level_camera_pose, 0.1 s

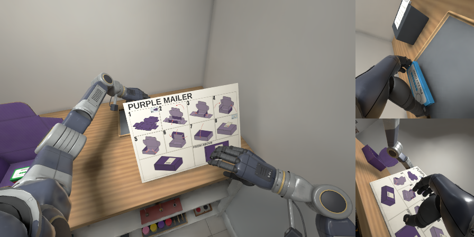R 128 431 233, -56 66 50, -68 -71 17, 60, tips 15 10 124, 21 85 126, 4 85 125, -12 86 121, -27 87 109. L -217 539 652, -9 93 36, -97 0 -26, 96, tips 15 11 122, 21 -109 122, 4 -109 123, -12 -105 121, -28 -104 102. Base. Head 12 44. Camera 574, 0 70 72, 100 0 0
R532608308444566550432429517060t500500500i500500500m500500500r500500500l500500500 L446635413491593536403500474096t500500500i500500500m500500500r500500500l500500500 B500500500 E500500

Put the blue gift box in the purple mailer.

L446631413491593536403500474091t500487503i500510503m500505501
